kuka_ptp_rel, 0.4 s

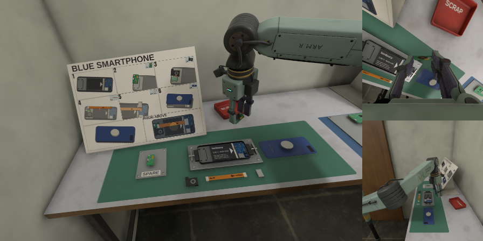R joints 19 115 -85 88 -76 96 29, 731 233 93, 16 -8 -98, 65 -74 17, 42. Torso joints 537. Camera 249 354 443, 79 10 -60, 5 -99 -11

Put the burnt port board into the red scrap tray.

PTP_REL {A1 2.59, A2 -2.26, A3 0.88, A4 -2.41, A5 -5.23, A6 -1.86, A7 10.13}
GRIP(39.6)
